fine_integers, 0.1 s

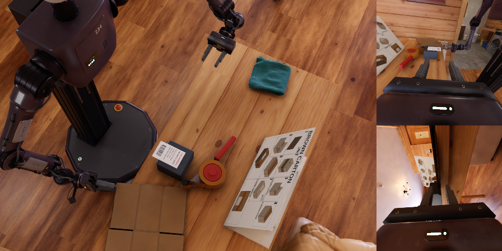R 332 -308 3, 95 32 0, 0 0 -100, 31. L 434 305 207, 0 -99 -15, -100 -1 0, 49. Base. Camera 836 -560 1624, -21 36 -91, 86 51 0
33175,-30831,328,-13474,9679,-9705,3077,43362,30483,20748,13215,-13134,11384,4939,0,0,0

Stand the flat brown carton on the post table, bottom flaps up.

34498,-30346,389,-13482,9686,-9688,2677,43373,30465,20751,13207,-13127,11387,4939,11,17,-3
